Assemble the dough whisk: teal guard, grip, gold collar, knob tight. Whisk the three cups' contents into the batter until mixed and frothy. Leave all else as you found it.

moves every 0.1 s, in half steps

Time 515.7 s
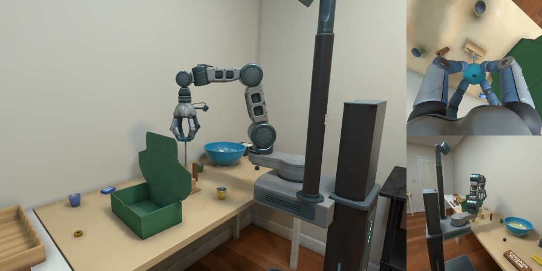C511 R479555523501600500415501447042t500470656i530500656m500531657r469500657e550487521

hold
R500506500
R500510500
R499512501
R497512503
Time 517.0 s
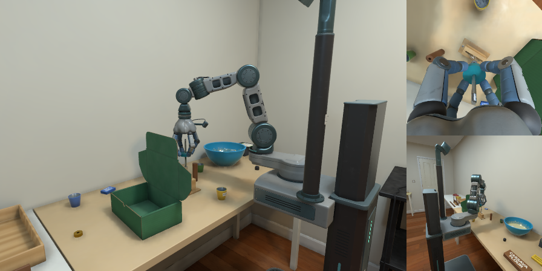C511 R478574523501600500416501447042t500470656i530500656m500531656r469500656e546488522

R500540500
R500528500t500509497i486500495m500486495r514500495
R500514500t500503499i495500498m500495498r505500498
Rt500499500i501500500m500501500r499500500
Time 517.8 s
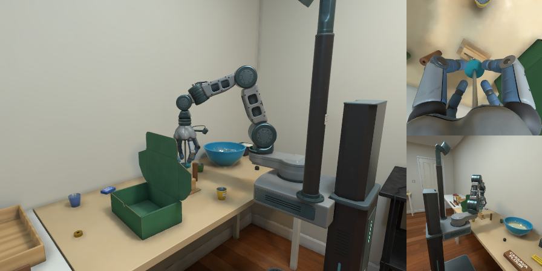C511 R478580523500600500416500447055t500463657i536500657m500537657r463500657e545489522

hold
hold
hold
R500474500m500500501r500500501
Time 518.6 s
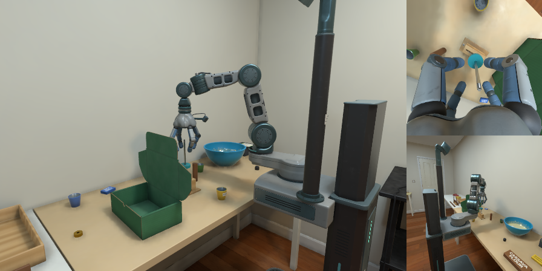C511 R478563523500600500416500447063t500459658i541500657m500541658r459500658e549488521

R505396507t500506500i495500500m500494500r506500500
R514422526500506500500t500502500i499500500m500498500r502500500
R528454553500510500500t500506498i492500498m500492498r508500498
R538500583500516500500t500501500i498500500m500498500r502500500
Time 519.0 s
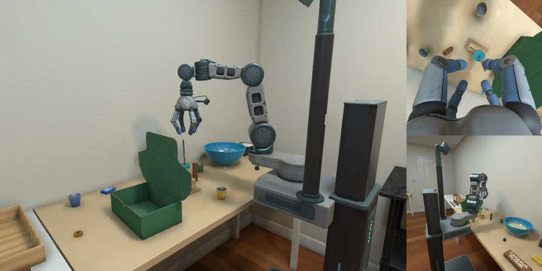C511 R481546529500600500413500450050t500466657i535500657m500535657r465500657e553487522

R540542602500520500500t500503499i495500499m500495499r505500499
R533578603501522499500t500498501i501500501m500501501r499500501
R523598597501522499500
R510614585500520500500
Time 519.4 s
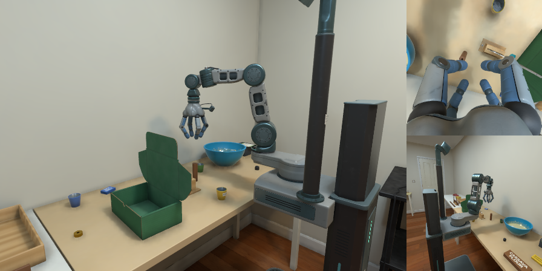C511 R487560549500600500407500464047t500466657i533500657m500533657r467500657e556487529

R501622574500520500500
R495620553500516500500m500501500r499500500
R493610531501512501500
R496586513
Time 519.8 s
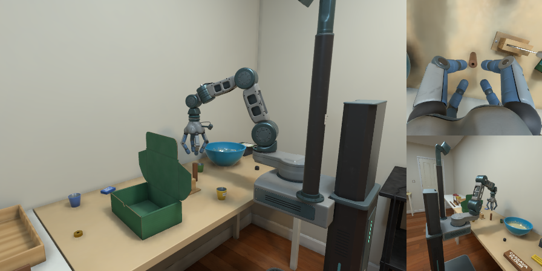C511 R487584561501600499403500475049t500466658i534500657m500534658r466500658e548491536

R499560504
R499532499
R499514499
hold
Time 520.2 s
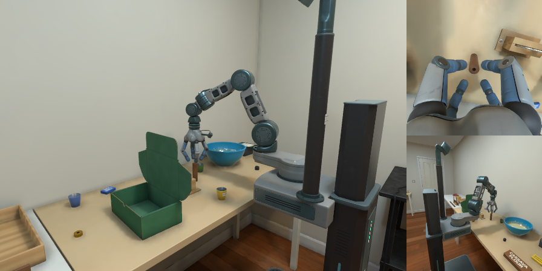C511 R487592561500600500403500476049t500466658i534500657m500534658r466500658e545492538

hold
R491484481500502500500t500505500i496500500m500496500r504500500
R481464458500506500500t500506498i492500497m500492497r508500497
R470444432501508499500t500504500i497500500m500496500r504500500
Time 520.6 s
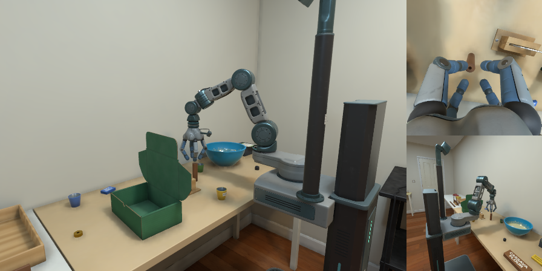C511 R485588558500600500403500477042t500470657i530500657m500531657r469500657e546491535

R465434414501510499500t500505498i492500497m500491497r509500497
R460430398500514500500t500499501i502500501m500502501r498500501
R460432390500516500500t500499501i502500501m500502501r498500501
R459438384499518499500t500498501
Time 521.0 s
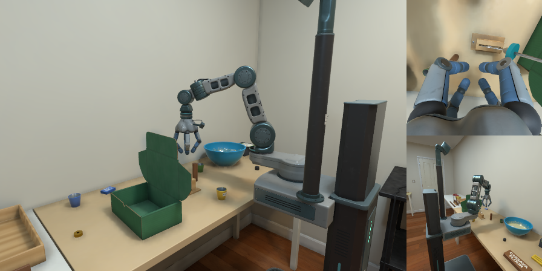C511 R477573538500600501401500487038t500471657i528500656m500528657r472500657e545489525

R461448383499516499500
R461474394500514500500
R462500411500510500500
R465522438
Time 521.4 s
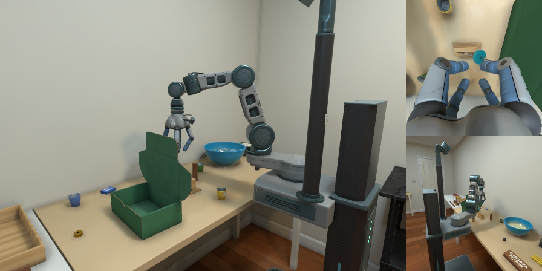C511 R469566516501600501400501497040t500471657i529500657m500529657r471500657e540489515

R471530463499502501500
R487522485
R496510496
hold
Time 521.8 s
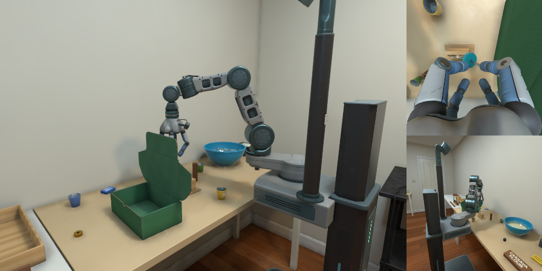C511 R465570510500600500400500498040t500471657i529500657m500529657r471500657e536491513

hold
hold
R499510499
R494518495
R490528488
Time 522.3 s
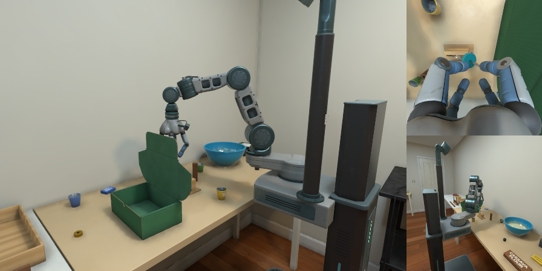C511 R465572510500600500400500498040t500471657i529500657m500529657r471500657e535491513

R487534485
R488538486
R490538491
R494530495
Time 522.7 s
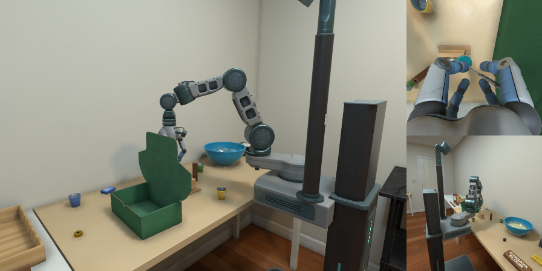C511 R462579508500600500400500498040t500471657i529500657m500529657r471500657e531493511

R497520497
R499510499
hold
hold
Rt500506500i495500500m500494500r506500500
